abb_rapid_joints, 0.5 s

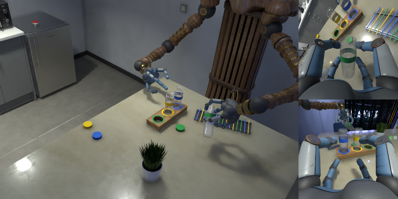R joints 84 37 -92 97 125 -62 49, 645 -173 129, 28 96 0, 68 -20 -70, 97, tips 0 -58 179, 59 0 179, 0 58 179, -59 -1 179. L joints 58 74 -85 78 121 -73 14, 761 265 184, 4 -77 -63, -100 -3 -2, 66, tips 0 42 177, 42 -2 177, 5 -44 177, -44 4 178. Torso joints 516. Base. Camera 1910 758 1123, -63 -51 -58, -66 75 6
T_ROB_R: MoveAbsJ [83.9,36.8,-91.8,96.6,125.0,-62.1,48.9], vmax, fine, tool0;
T_ROB_R: g_MoveTo 97.3;
T_ROB_R: Set_thumb [0.0,-58.5,178.8];
T_ROB_R: Set_index [58.8,0.0,178.7];
T_ROB_R: Set_middle [0.3,58.4,179.0];
T_ROB_R: Set_ring [-58.7,-0.5,178.8];
T_ROB_L: MoveAbsJ [58.0,73.6,-85.3,78.5,121.2,-73.5,14.0], vmax, fine, tool0;
T_ROB_L: g_MoveTo 65.9;
T_ROB_L: Set_thumb [0.0,41.5,177.2];
T_ROB_L: Set_index [41.7,-1.7,177.1];
T_ROB_L: Set_middle [4.6,-44.0,177.5];
T_ROB_L: Set_ring [-44.1,4.1,177.5];
Set_torso [515.5];
Set_base [0.0,0.0,0.0];

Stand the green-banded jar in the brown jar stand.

T_ROB_R: MoveAbsJ [84.0,36.7,-91.9,96.4,125.0,-62.2,48.7], vmax, fine, tool0;
T_ROB_R: g_MoveTo 97.7;
T_ROB_R: Set_thumb [0.0,-59.0,178.2];
T_ROB_R: Set_index [58.7,0.5,177.9];
T_ROB_R: Set_middle [0.4,59.1,179.1];
T_ROB_R: Set_ring [-58.6,-0.4,178.9];
T_ROB_L: MoveAbsJ [49.0,66.1,-82.0,71.5,132.4,-66.6,28.6], vmax, fine, tool0;
T_ROB_L: g_MoveTo 50.8;
T_ROB_L: Set_thumb [0.0,26.2,171.0];
T_ROB_L: Set_index [18.8,14.4,166.1];
T_ROB_L: Set_middle [-12.4,-19.0,166.5];
T_ROB_L: Set_ring [-18.1,-14.1,165.5];
Set_torso [517.0];
